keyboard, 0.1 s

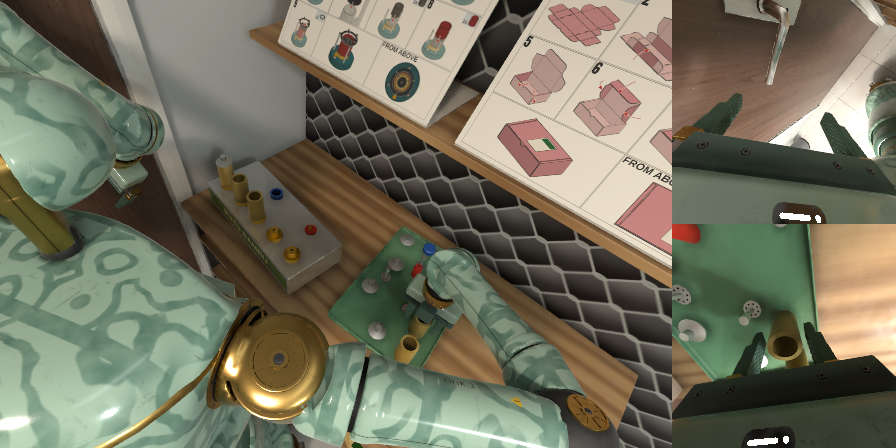R 246 718 333, -1 100 -1, 79 0 -62, 54. L -420 489 502, -63 74 24, 60 65 -47, 110. Base. Camera 772, 6 76 64, 100 -8 0

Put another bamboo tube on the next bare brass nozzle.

R> f1 s1
